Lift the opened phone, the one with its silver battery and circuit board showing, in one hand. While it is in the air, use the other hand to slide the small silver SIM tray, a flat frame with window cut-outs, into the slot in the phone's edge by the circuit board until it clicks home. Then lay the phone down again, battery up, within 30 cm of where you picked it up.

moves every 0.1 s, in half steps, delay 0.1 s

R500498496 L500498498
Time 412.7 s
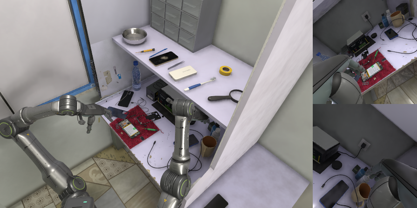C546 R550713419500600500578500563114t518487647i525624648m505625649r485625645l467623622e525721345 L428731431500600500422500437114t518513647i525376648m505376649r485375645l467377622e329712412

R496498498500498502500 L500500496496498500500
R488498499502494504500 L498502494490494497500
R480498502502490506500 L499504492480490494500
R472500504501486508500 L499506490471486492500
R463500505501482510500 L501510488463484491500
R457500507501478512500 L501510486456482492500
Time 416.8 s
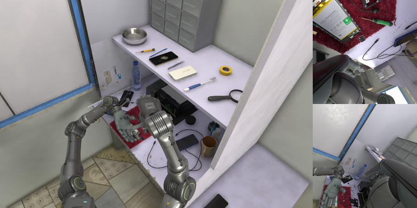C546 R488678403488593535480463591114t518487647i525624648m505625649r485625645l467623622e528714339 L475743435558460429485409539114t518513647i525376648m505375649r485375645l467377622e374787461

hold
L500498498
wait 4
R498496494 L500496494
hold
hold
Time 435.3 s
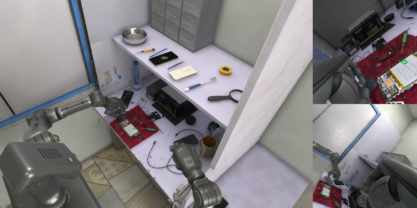C546 R522702370481575564470434569003t518540648i519570649m507552589r488548579l475546571e535757293 L446771483501600503423503436003t521459628i522429630m508448589r488452579l474453571e347729432

L497512491
hold
hold
hold
L500512497
L500528494499500501500
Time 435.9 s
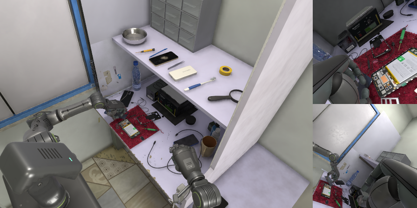C546 R522703370481575564471434569003t518540648i519570649m507552589r488548579l475546571e533758292 L446774482500600501424501435003t521459628i522429630m508448589r488452579l474453571e348732431

L500538494
L502540493
L500534494500498500500
L500526494
L500516494
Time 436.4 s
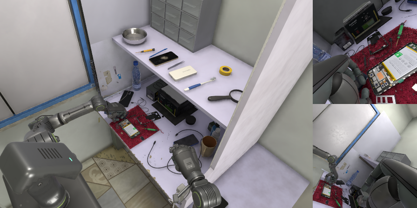C546 R522703370481575564471434569003t518540648i519570649m507552589r488548579l475546571e533758292 L446780481500600500424500435003t521459628i522429630m508448589r488452579l474453571e349737427

L499510496
hold
hold
Li499498503
hold
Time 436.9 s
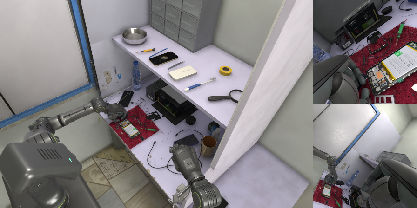C546 R522703369481575564471434569003t518540648i519570649m507552589r488548579l475546571e533758292 L446781481501600500424501435002t521459628i522430628m508448589r488452579l474453571e350738426

hold
L497502494i499497503
L499498493i499497504
L503496486
L510494479i499497503
L520496469
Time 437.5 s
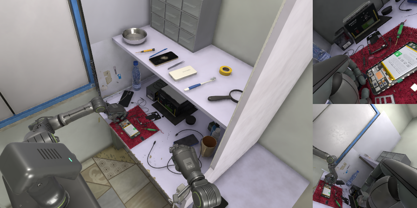C546 R522703370481575564471434569003t518540648i519570649m507552589r488548579l475546571e533758292 L446781480500600500424500435003t521459628i521429630m508448588r488452579l474453571e349738427

L527498462
L532496458
L535496455
L536496454
L536498454i500500499
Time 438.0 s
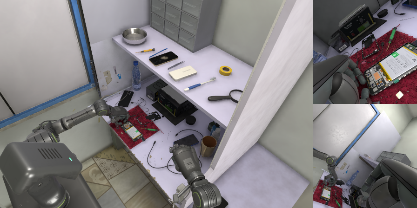C546 R522703370481575564471434569003t518540648i519570649m507552589r488548579l475546571e533758292 L452781473500600500424500435004t521459628i521427632m508448589r488452579l474453571e353743424

L535498455i500501499
L532498458i501501498
L527496465i501501499
L522496471i500501499
L514498480
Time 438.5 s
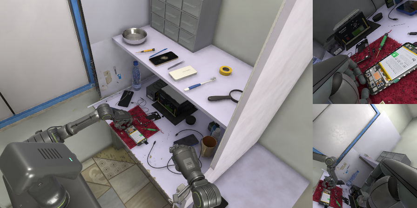C546 R522703370481575564471434569003t518540648i519570649m507552589r488548579l475546571e533758292 L458781465500600500424500435003t521459628i522428630m508448589r488452579l474453571e361751420

hold
L504498493
hold
hold
L500498497
